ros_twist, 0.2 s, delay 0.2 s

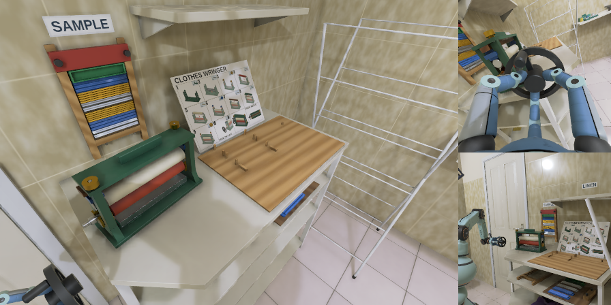R 407 96 86, 16 -99 2, -61 -12 -79, 29, tips 0 -22 146, 19 11 146, -19 11 146. Base. Camera 105 -19 524, 58 -55 -60, -67 -74 3

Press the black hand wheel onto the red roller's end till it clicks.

twist: {linear: {x: 0.057, y: 0.007, z: -0.005}, angular: {x: 0.00, y: 0.00, z: 0.00}}
gripper: {position: 0.014}
thumb: {thumb_x: 0.000, thumb_y: 0.000, thumb_z: 0.000}
index: {index_x: 0.000, index_y: 0.000, index_z: 0.000}
middle: {middle_x: 0.000, middle_y: 0.000, middle_z: 0.000}
cmd_vel: {linear: {x: 0.000, y: 0.000}, angular: {z: 0.00}}
